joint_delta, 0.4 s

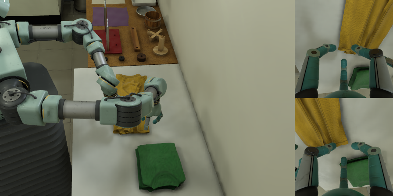R joints 94 35 -116 81 -100 78 -88, 560 -233 877, -4 6 -100, 30 -95 -7, 45, tips 0 -31 146, 27 15 147, -27 15 147. L joints 89 -9 -107 86 -123 87 87, 436 -142 879, 12 -1 -99, 96 26 12, 46, tips 0 31 147, 27 -15 147, -27 -15 146. Torso joints 386. Base. Camera 37 -1031 1995, 38 60 -71, 87 -48 6

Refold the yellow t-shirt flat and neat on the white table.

R490492501497491484501499t500500500i500500500m500500500 L484472497473490505537501t500500500i500500500m500500500 B500500500
